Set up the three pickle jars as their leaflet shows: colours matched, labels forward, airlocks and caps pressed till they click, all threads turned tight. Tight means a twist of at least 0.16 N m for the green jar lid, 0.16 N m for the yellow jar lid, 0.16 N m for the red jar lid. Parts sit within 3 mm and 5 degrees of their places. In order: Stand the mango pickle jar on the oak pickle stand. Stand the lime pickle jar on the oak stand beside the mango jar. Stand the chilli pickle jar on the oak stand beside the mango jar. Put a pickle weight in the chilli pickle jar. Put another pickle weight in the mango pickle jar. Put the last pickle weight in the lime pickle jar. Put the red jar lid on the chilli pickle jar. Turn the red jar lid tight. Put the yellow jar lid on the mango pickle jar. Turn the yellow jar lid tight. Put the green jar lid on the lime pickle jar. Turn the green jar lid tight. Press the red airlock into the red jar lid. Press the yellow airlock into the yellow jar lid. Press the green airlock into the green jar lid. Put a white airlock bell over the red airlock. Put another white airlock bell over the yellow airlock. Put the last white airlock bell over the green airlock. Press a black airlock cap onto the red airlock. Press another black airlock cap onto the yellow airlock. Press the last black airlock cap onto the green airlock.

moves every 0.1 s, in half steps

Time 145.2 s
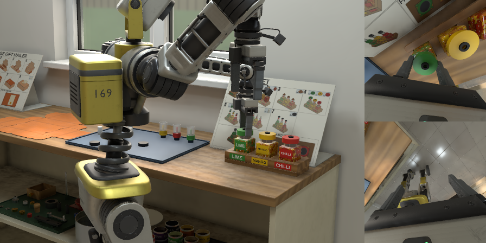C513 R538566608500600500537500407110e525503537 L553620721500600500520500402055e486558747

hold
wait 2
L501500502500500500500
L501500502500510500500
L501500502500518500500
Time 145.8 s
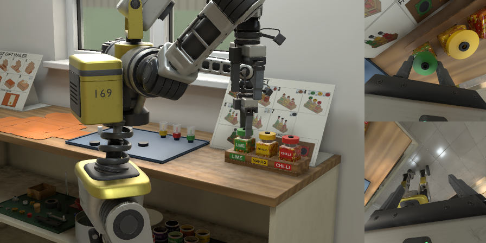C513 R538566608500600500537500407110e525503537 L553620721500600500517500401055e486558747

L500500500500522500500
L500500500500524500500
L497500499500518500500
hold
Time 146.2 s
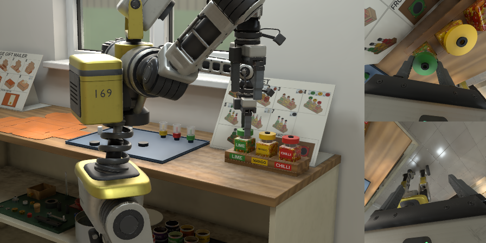C513 R538566608500600500537500407110e525503537 L553620721500600500505500400055e486558747

hold
L500500500500502500511
hold
L500500500
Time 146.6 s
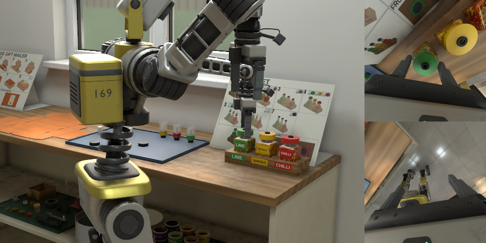C513 R538566608500600500537500407110e525503537 L553620721500600500504500400066e486558747

L500500500500502500500
L500498500
L500482500
L498466501
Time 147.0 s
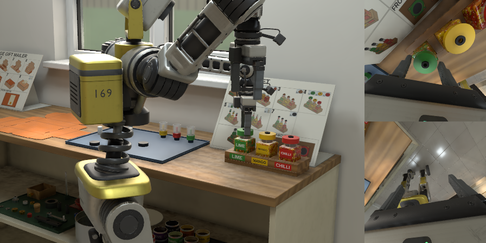C513 R538566608500600500537500407110e525503537 L553617721500600500503500400066e486557747

L496458505
L488460511500498500480
L467470535500490500500
L446484558500476500500
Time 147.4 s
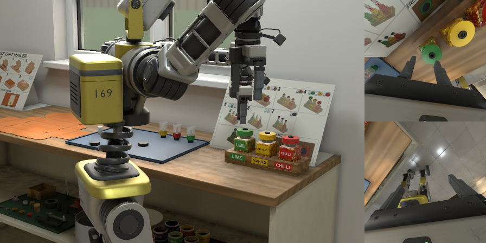C513 R539566608500600500537500407110e525503537 L548610727500600500509500400046e482554750

L428496576500456500500
L420504585500438500500
L420508585500426500500
L421508584500420500500
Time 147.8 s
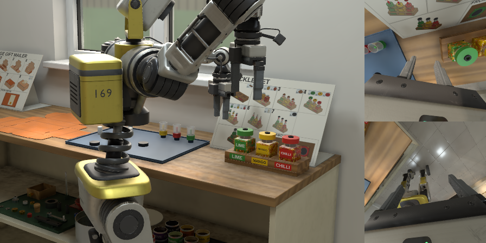C513 R538566608500600500537500407110e525503537 L531611745500600500555500416046e463554757

L421508584500418500500
L421508584500418500500
L420506582500418500500
L420506582500418500500
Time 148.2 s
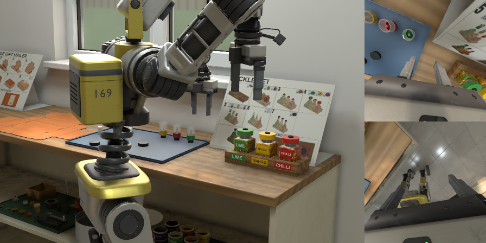C513 R538566608500600500537500407110e525503537 L514612763501600500593499464046e444553758

L420508585500422500500
L420510587500430500500
L425514579500450500500
L436520566501470502500
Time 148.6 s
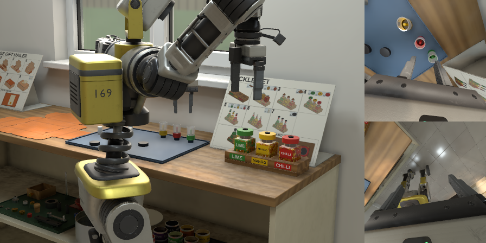C513 R538566608500600500537500407110e525503537 L498615782501600500600499509046e431552757

L459524544501486502500
L479522524500494500500
L492514509
hold
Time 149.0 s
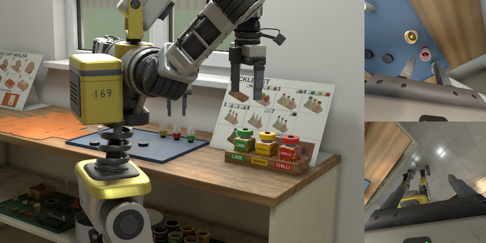C513 R538566608500600500537500407110e525503537 L493619786501600500599499514046e428552756

hold
hold
hold
L502512499
L502526499
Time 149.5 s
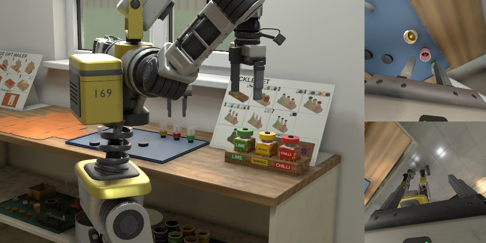C513 R538566608500600500537500407110e525503537 L494620786500600500599500514046e429553756

L502548499
L500562500
L500552500
L500534500
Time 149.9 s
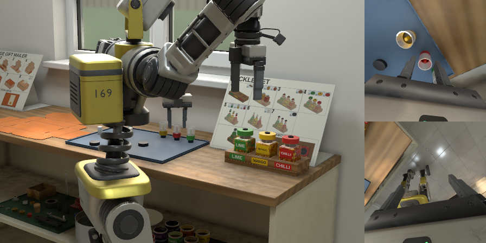C513 R538566608500600500537500407110e525503537 L494631786500600500599500514046e431554757

L500516500
hold
L500500500
L500500500500500500476
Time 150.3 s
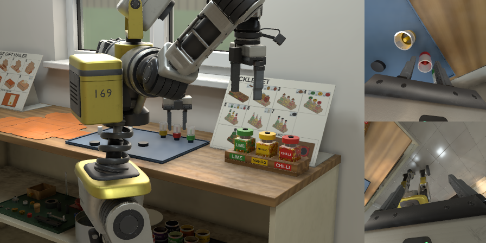C513 R538566608500600500537500407110e525503537 L494633786500600500599500514045e432555757

hold
hold
hold
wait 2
L500484500
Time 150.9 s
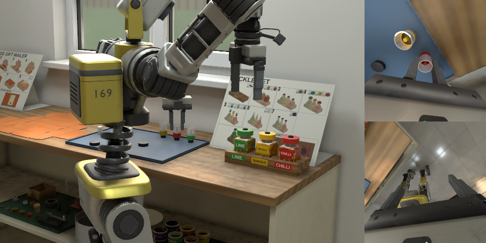C513 R538566608500600500537500407110e525503537 L494632786500600500599500514031e432555757

L500464500
L506434494
L516410484
L539404464
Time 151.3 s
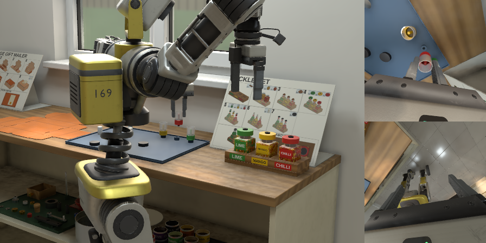C513 R538566608500600500537500407110e525503537 L496617784501600500599499514031e429553757

Re500500500 L561412445e532488507
L580436427
L590460416
L596480411
